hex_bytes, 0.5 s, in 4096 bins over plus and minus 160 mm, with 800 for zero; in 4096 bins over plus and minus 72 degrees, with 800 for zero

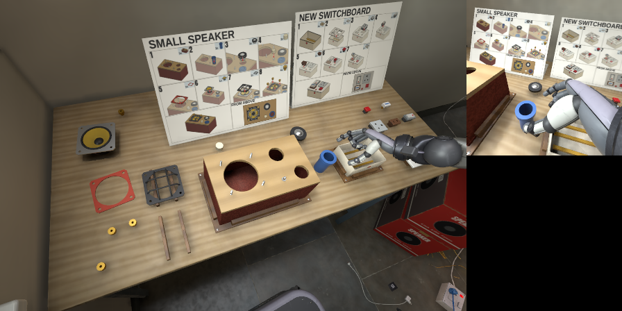R 366 526 354, -66 74 -12, -18 0 98, 43, tips 13 1 105, 13 77 105, 5 37 63, -9 34 56. Base. Camera 630, 8 85 52, 100 -9 0

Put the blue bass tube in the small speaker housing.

7FB82691280080080077A800800800800800800800800800800800800800800800
